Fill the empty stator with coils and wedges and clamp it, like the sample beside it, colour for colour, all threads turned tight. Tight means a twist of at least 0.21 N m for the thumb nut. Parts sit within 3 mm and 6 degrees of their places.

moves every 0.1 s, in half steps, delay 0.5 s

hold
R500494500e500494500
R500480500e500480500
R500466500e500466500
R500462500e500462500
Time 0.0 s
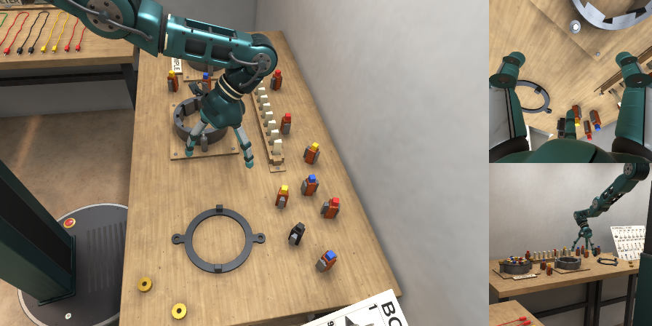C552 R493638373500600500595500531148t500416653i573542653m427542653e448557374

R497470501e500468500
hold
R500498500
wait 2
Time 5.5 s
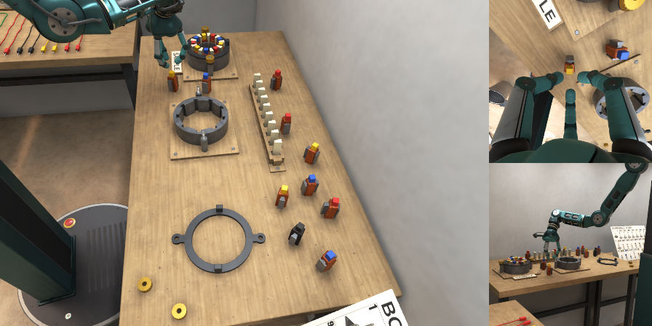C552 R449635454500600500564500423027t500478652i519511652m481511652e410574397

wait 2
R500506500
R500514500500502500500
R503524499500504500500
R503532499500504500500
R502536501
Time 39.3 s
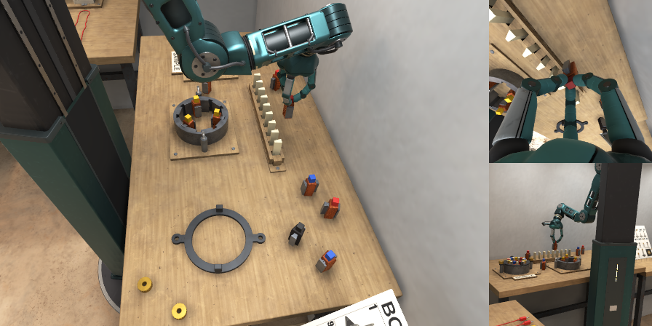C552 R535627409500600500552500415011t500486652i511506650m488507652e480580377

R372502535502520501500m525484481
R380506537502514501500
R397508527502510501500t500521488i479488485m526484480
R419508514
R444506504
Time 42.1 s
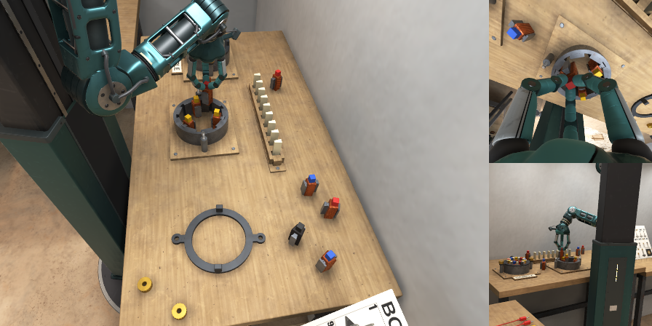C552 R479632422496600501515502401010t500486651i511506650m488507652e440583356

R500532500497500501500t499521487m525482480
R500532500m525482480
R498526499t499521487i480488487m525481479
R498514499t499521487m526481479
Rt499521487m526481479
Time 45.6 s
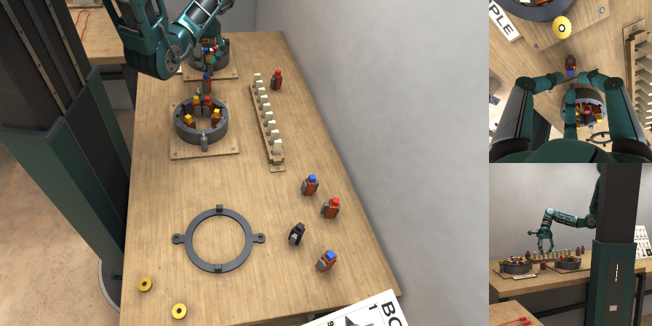C552 R476635453500600500571500430027t500478653i519511652m481511652e459584382

R501524498
R501532498
R500536500
R500536500t500503500i499499500m502499500
R498528499t500505500i497498500m504498500
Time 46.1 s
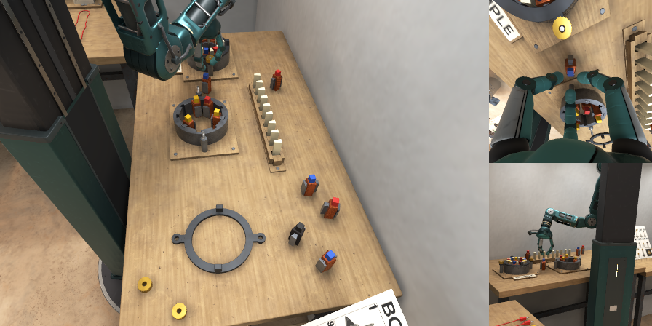C552 R476636454500600500571500429027t500478653i519511652m481511652e459584382

R500516500t500505500
R500508500t500505500i497498500m504498500
R500502500t500504500i497498500m504498500
Rt500501500i497498500m504498500
Ri496498500
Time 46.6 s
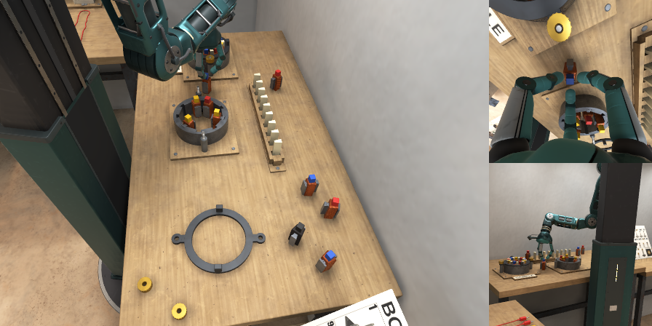C552 R476644453500600500571500429027t500479653i519511652m481511652e459584382

R501498498t500508496i492495495m508495495
R501488498t500517491i483490489m517490489
R500474500t500520489i479488485m521488485
R500454500i480488487m519489487
R500438500t500519489i479487485m520488486
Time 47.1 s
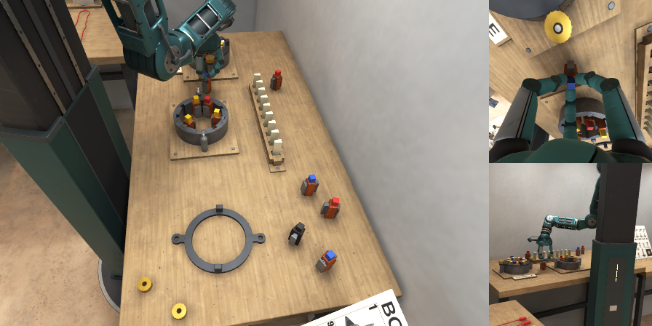C552 R476646453500600500571500429016t500485653i515509652m486508652e459584382

R501428498t500520489i478487485m520488486
R502428492499504502500i478486484m520488486
R507436476499514502500i478486484m520488486
R511446458498524499500i478486484m519488486
R517464433498536499500i478486485m519488487
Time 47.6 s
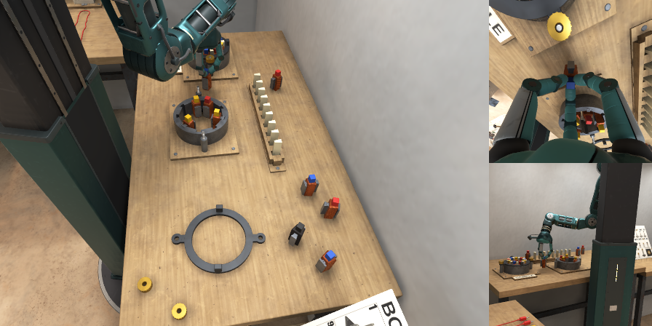C552 R476639453500600500571500429011t500486652i513507651m489506651e459584382

R524480414500548500500i478486485m519488487
R529494398500562500500i478486485m519488487
R529500394498568499500i478486485m518489487
R525506408498562499500i479486485m518489488
R520508428498550499500i479486485m518489488
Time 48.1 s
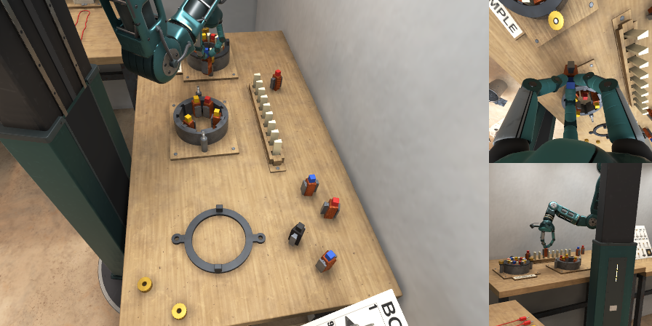C552 R478623447500600500562500421010t500486652i513507651m490506650e457585376

R513506452498534499500i479486485m518489488
R508502472498520499500i479485485m517489488
R504502486498510499500i479485485m517489488
Ri479485485m517489488
Ri480485485m517489488
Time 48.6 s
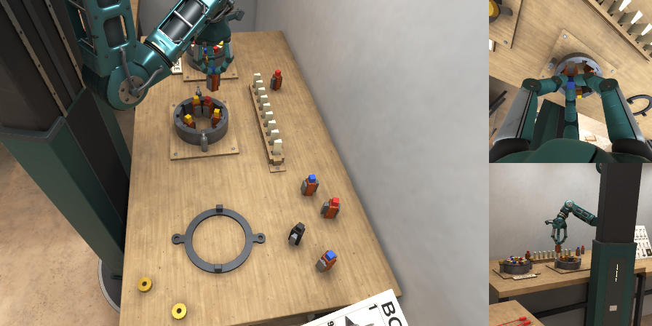C552 R485622422499600500512500401010t500486652i513507651m490506650e442584358

Ri480485485m517489488
Ri480485485m517489488
Ri480485485m517489488
Ri480484485m517489488
Ri480484485m517489489
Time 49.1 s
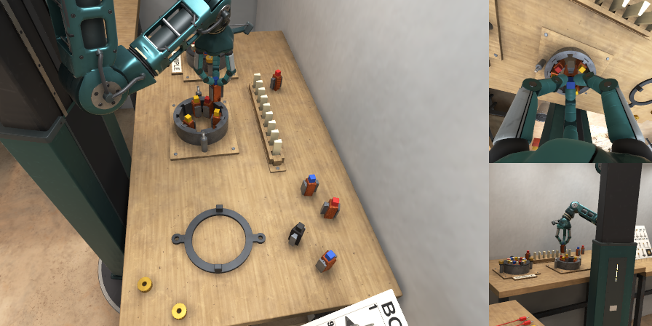C552 R486623416500600500498500400010t500486652i513507651m490506650e438583356

Ri480484485m517489489
R498504499502498497500i480484485m517489489
R498508499503496495500i480484485m517489488
R496518500505496496500i480484485m516489489
R497524501505496496500t501519489i481484485m516489489
R498530499t501519489i481484485m516489489
R500528500501500498500t501519489i481484485m516489489
R500526500t501519489i481483485m516489489
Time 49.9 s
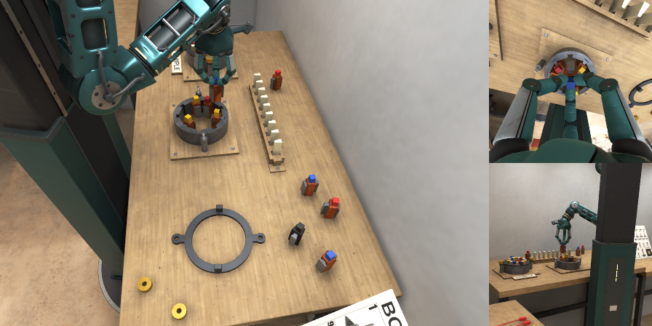C552 R486624416501600500499500400010t500486652i513507651m490506651e437583355

R500520500t501519489i481483485m516489489
R498516499t501519489i481483485m516489489
R498516499t501520489i481483485m516489489
R500520500t501520489i481483485m516489489
R502524501499500502500t501520489i481483485m516489489
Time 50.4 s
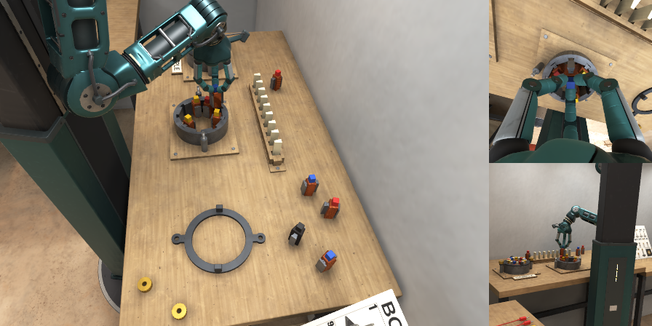C552 R486630416503600503501503400010t500486652i513507651m490506651e435582353

R502530501t501520489i481483485m515489490
R500534500498500503500t501520489i481483485m515489490
R500532500t501519489i481483485m515489490
R500526500t501519489i481483485m515489490
R500514500t501519489i482483485m514489490
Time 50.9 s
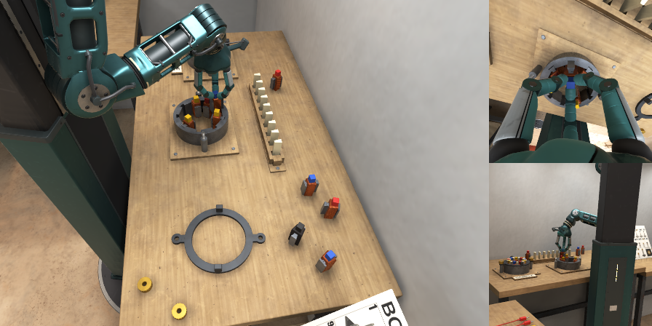C552 R485635416503600503501503400010t500486652i513507651m490506651e435582353

Rt501519489i482483485m514489490
Rt501519489i481483485m514489490
Rt501519489i481482485m515489490
R500502500t501515492i484487489m511491493
Rt500505498i495495497m504497498
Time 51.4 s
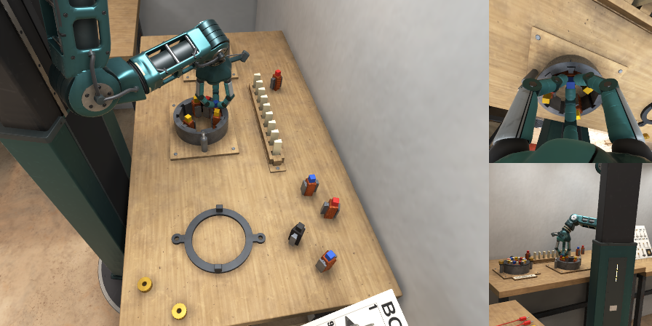C552 R486644416501600501501501400010t500486652i513507651m490506651e436582354

Rt500499500i501500500m499500500
Rt500499500m499501500
Rt500498500i501501500m498501500
Rt500498500i501501500m498501500
Rt500498500i502501500m498501500
hold
Ri502501500
hold
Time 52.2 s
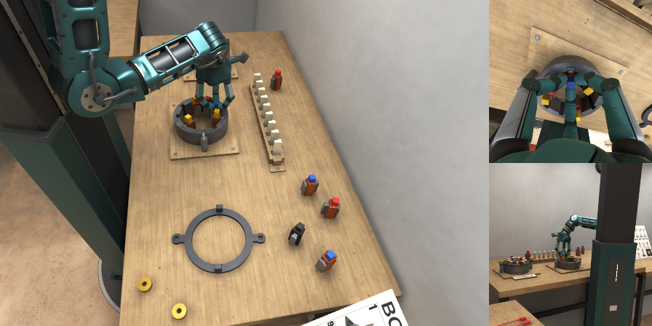C552 R485644416502600502501502400015t500484652i515508651m488507651e436582354

R500498500i502501501
R502488501
R502474501t500499500m499501500
R507460500t500498500i500500501m498501501
R514456497t500496500i501501501m496503501
R534468490500502500500i502501500m496503501
R555482482500504500500i502501500
R579490466499506502500t500499500
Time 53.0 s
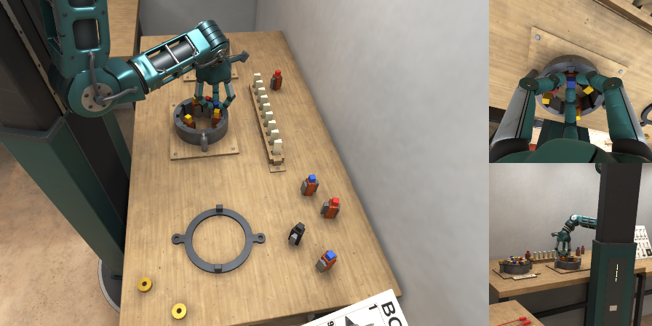C552 R486642416502600501501501400019t500482652i517510652m486508651e436582354

R593492446499508502500
R589494418497508501500
R578494393498506499500
R570496383498502499500
R572498384497498501500
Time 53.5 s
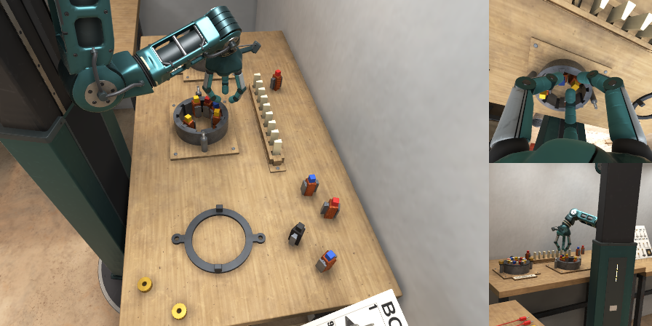C552 R497634412501600502498502400027t500478652i519511652m481511652e439584361

R582500391497492501500
R593504400497486501500
R596508406497482501500
R593508411497478501500
R579506424497480501500
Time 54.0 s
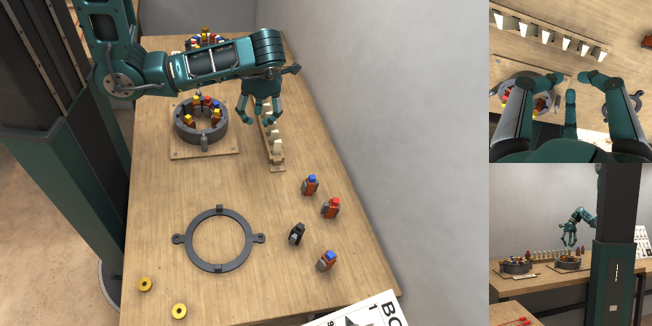C552 R518633386501600502495502400027t500478652i519511652m481511652e451585369

R562504439498482499500
R539502458498486499500
R523500477498492499500
R511500490
hold
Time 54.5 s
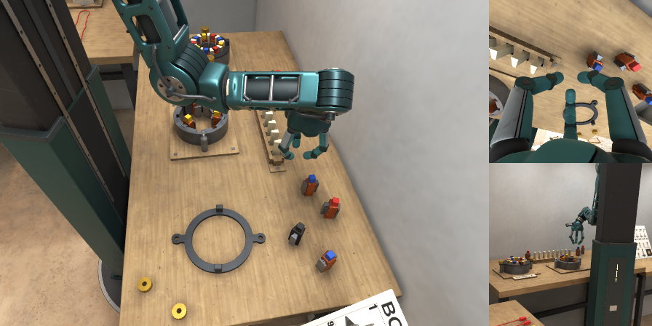C552 R541634362500600501511501401027t500478652i519511652m481511652e480580361

hold
hold
hold
R500506500
R500514500
